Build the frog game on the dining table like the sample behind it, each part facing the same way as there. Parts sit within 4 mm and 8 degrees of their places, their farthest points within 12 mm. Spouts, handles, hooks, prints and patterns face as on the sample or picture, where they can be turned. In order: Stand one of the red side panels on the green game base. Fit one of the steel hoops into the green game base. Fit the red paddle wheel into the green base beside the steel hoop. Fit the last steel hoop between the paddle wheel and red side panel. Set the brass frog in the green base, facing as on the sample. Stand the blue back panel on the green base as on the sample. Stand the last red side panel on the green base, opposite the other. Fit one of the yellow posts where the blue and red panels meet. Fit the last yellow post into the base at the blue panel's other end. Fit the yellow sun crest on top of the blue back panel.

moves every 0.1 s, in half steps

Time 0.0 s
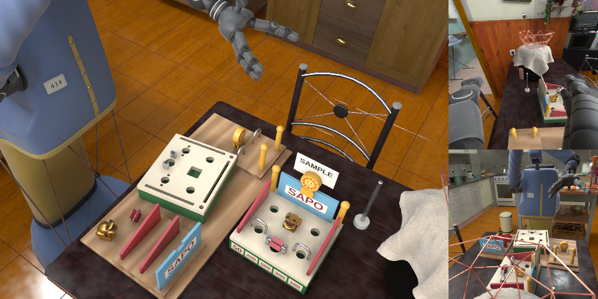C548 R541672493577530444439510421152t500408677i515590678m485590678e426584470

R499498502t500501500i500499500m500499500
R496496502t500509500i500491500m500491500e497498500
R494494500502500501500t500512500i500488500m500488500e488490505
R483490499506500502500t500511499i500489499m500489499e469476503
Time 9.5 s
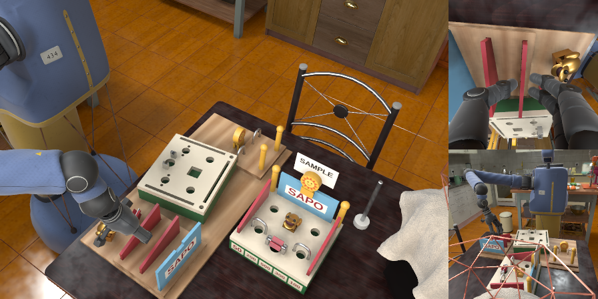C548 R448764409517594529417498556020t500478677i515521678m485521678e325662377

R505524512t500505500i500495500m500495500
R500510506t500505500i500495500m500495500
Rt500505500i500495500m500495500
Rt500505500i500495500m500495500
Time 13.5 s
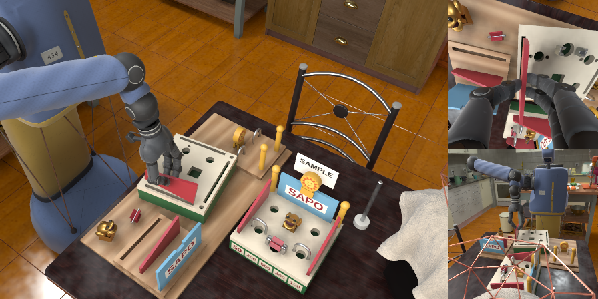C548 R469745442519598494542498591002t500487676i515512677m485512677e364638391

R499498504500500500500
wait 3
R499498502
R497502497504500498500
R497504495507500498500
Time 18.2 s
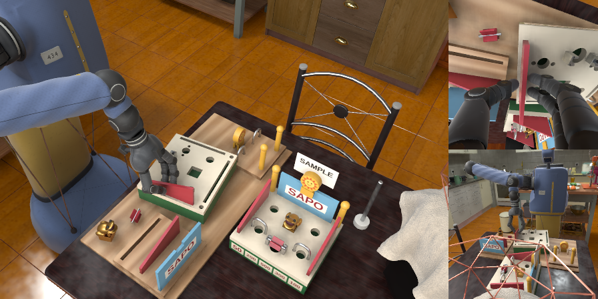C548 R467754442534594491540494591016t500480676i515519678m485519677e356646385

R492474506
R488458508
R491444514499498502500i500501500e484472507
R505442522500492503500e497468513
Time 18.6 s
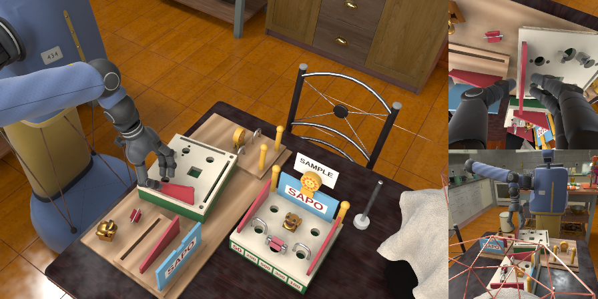C548 R464746444534594491540494592026t500475677i515524678m485524678e353642387

R537456539503486505500e530478515
R564478554506480505500e561488520
R580494560506476505500e577496523
R582502561506476505500e580504523
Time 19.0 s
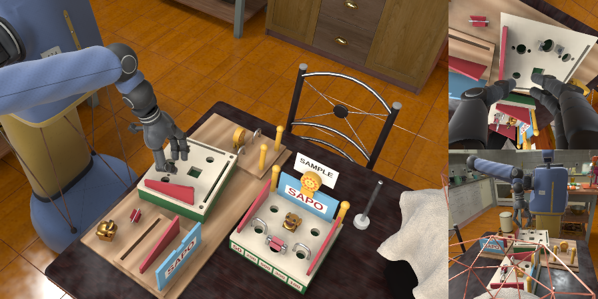C548 R477740454531595499527492596027t500474677i515524678m485524678e366637392

R580506560506476502500e579510525
R579508561507476501500e574514523
R579510561507474501500e576520525
R579514559507476501500e575522526
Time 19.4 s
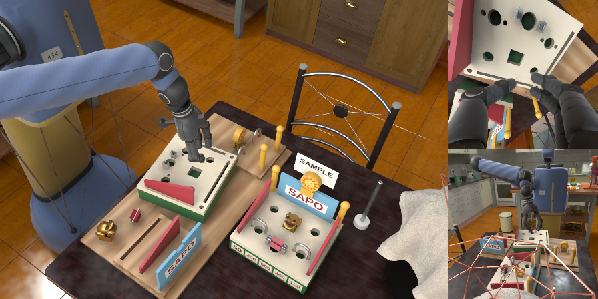C548 R495742467527596510508488599027t500474677i515524678m485524678e385638399

R579518559508476499500e573526528
R577520560508476499500e571530528
R574526558507476498500e571532531
R570532554508478496500e566536530
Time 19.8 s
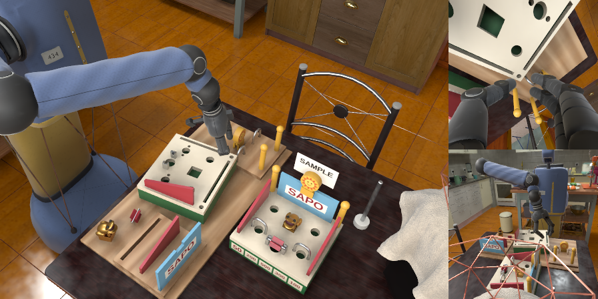C548 R512748480523595520490482598027t500474677i515524678m485524678e402643407

R561534546508480496500
R547536537505482497500
R532532527504488495500
R517528517503492497500
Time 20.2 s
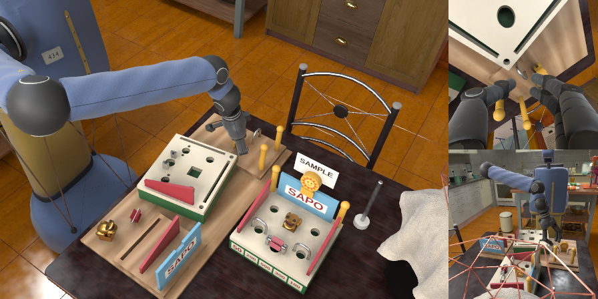C548 R524756488521594527476478595027t500474677i515524678m485524678e413650412

R508516509501494498500
R502508507501498498500
hold
R499498502500500500500
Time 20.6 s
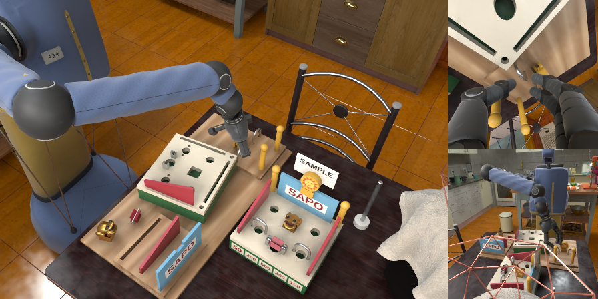C548 R525759490521593529474477594027t500474677i515524678m485524678e414653412

R499498502
hold
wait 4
R499498502
hold
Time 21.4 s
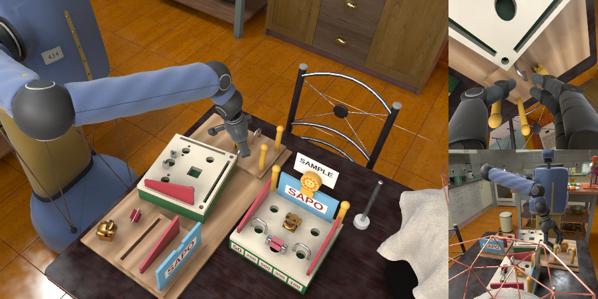C548 R525759489521593529474477594027t500474677i515524678m485524678e414653412

hold
hold
R505504504t500505500i500495500m500495500
R508512506
R507518511t500505500i500495500m500495500
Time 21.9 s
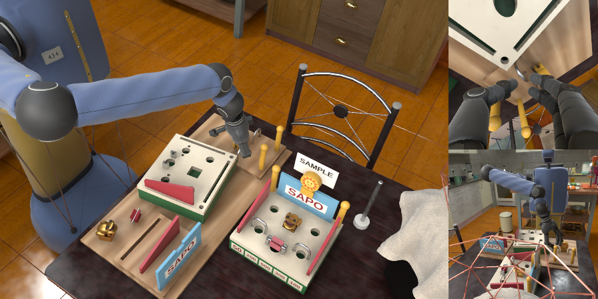C548 R526761490521593529474477594019t500479677i515520678m485520678e415654412

R505520510t500505500i500494500m500495500
R502514507498500499500t500505500i500494500m500495500
Rt500505500i500494500m500495500
R500498503t500505500i500494500m500495500
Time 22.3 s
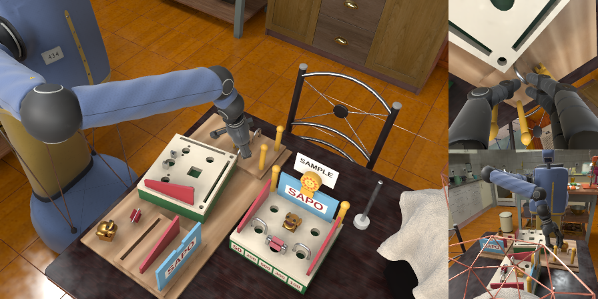C548 R527764491521594528474478594008t500484677i515515678m485516678e417656413

Rt500505500i500494500m500495500
Rt500505500i500494500m500495500
Rt500501500i500499500m500495500
Rt500502499i500497498m500499499
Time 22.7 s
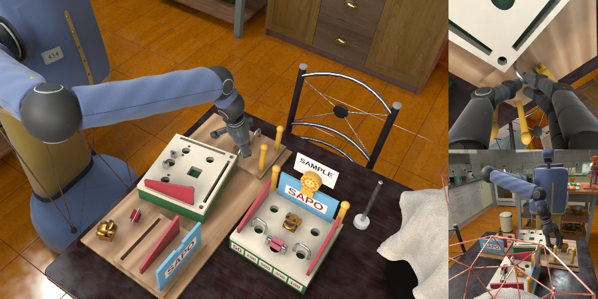C548 R527764491521594528474478594000t500487677i515511679m485509678e417656413

Rt500506497i500493497m500497498
Rt500511495i500490496m500494497
Rt500511495i500490496m500494497
Ri500489496m500495498
hold
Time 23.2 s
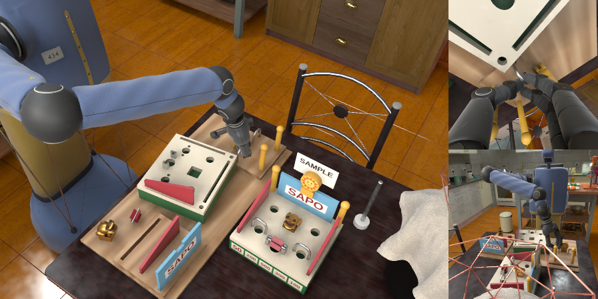C548 R527764491521594528474478594000t500490676i515511679m485504675e417656413

hold
R499494502i500488495
R500488503
R500474503498498499500e497484503
R499464502498494499500e496474507
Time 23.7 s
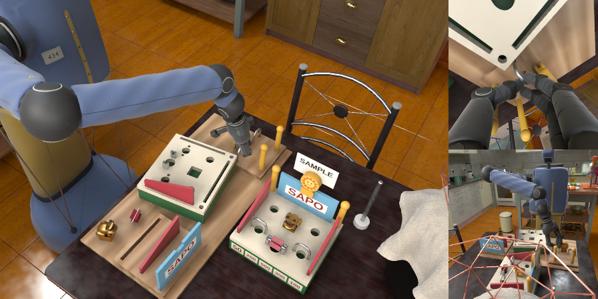C548 R527761491521594528473478594000t500490676i515510679m485504675e416654413

R499464502494486498500e500470513
R499470502488478495500
R496474505487472494500
R496474505487468494500
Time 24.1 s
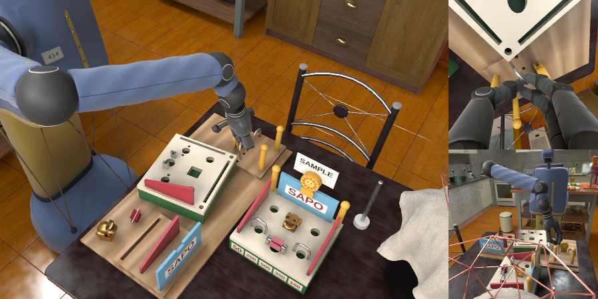C548 R526755491520595525458485590000t500490676i515511679m485504675e416646416

R493476502485466496500
R492476501485468496500
R489476504485466496500
R487476502485466496500
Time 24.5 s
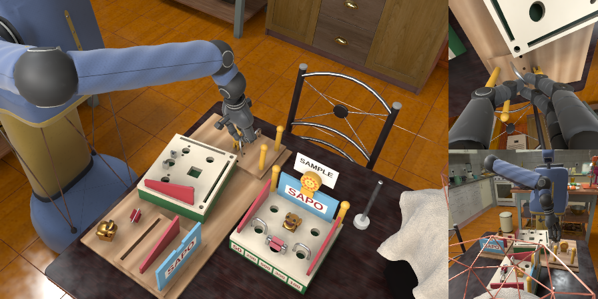C548 R525750490518596520436496577000t500490676i515511679m485504675e416637421

R486478501487466497500e499462523
R486480501487466497500e498462524
R485480503486466498500e498464524
R483482501486468498500e499468523
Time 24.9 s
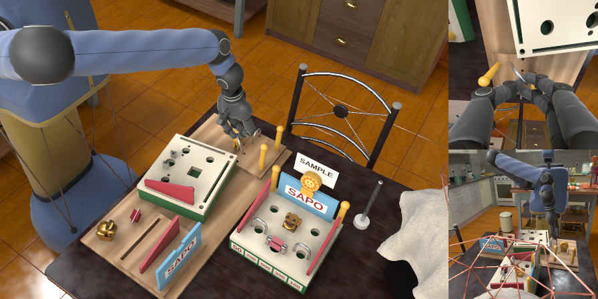C548 R521746490516598514418505557000t500490676i515511679m485504675e416629427

R483480501488468498500e496468520
R480484502487466500500
R479484500487466500500
R480486502487466500500
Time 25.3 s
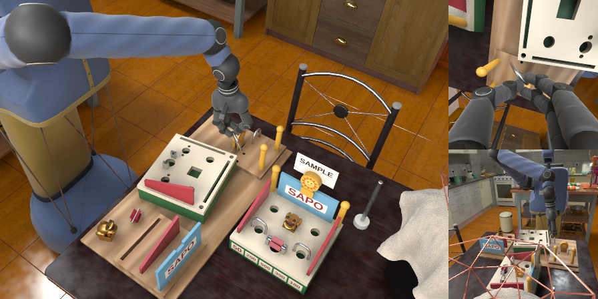C548 R517743490514599508406510533000t500490676i515511679m485504675e414621431

R480486502489466501500
R479488503487466502500
R479486500487466502500
R479488500489466501500
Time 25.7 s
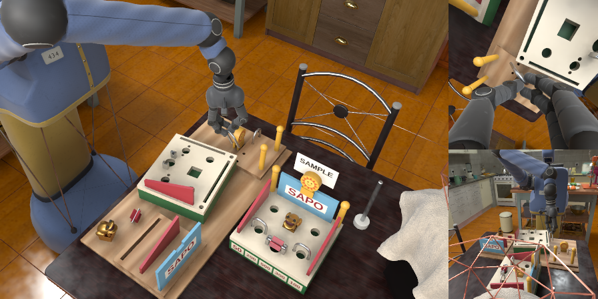C548 R512740489511599503401511506000t500490676i515511679m485504675e413614437

R479490500489466501500e493472523
R477490502489466504500e497470529
R477490502489466504500e497474526
R476492501489466504500e496478523
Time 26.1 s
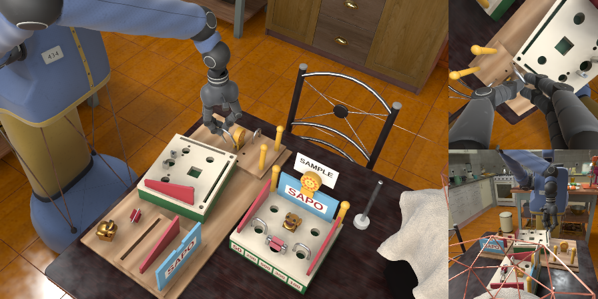C548 R508739489510599497403509479000t500490676i515511679m485504675e411607442

R476492501490466505500e498478524
R479492500489466507500
R479494500489466507500t500508497i500487494
R477494502490466505500
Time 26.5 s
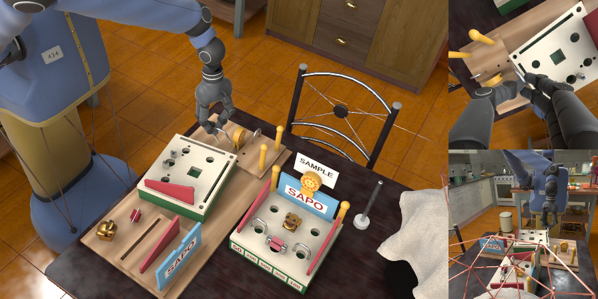C548 R503738488507599491412502453000t500490676i515510679m485504675e410601448

R476496501490466505500
R476496501489466507500
R476496501491466508500
R477496502491466508500
